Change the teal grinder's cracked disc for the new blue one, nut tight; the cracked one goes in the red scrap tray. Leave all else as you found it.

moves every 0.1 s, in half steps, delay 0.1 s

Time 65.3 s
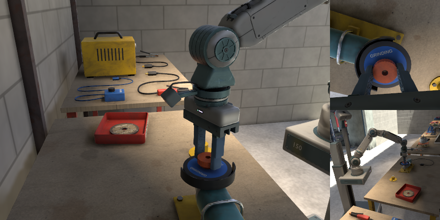C521 R519577377499600500447500585041e596487409

hold
hold
R500500500500492500500
R500500500500454500500
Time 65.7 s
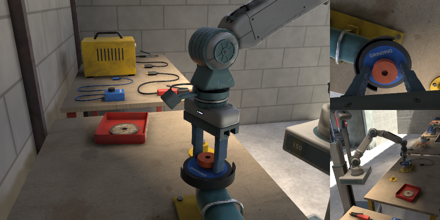C521 R519577377500600500447500585055e596488409

R500500500500414500500
R500498500498394500500
R500498500498390500500e483494532
R500500502498388500500
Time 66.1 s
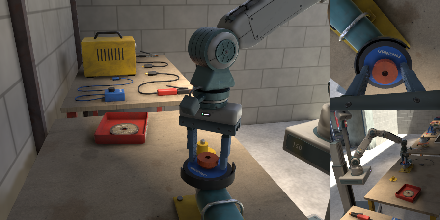C521 R519577377500600500407500536055e594487412

R500500502500390500500
R502500500500390500500
R502500498498390500500
R500500500498390500500
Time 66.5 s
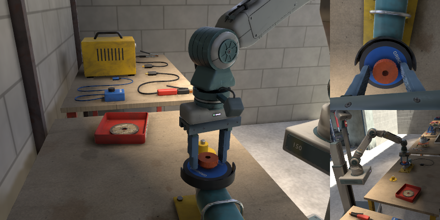C521 R520577377500600500410500456055e591486418

R498500500500390500500
R500500500500390500500
R500500502498390500500
R500500502498390500500
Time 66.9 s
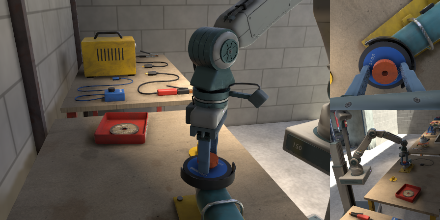C521 R520578377500600500472500404055e588486422

R500500500500390500500
R500500498500388500500
R500500500498388500500
R500498502498390500500
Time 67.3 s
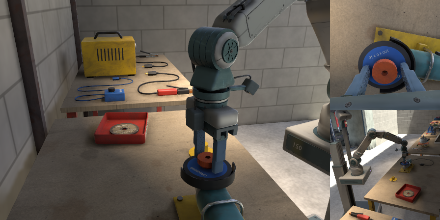C521 R520578377500600500552500415055e584487427

R500498500500390500500e481506528
R500500498500390502500
R500502500498390502500
R500500500500390500500
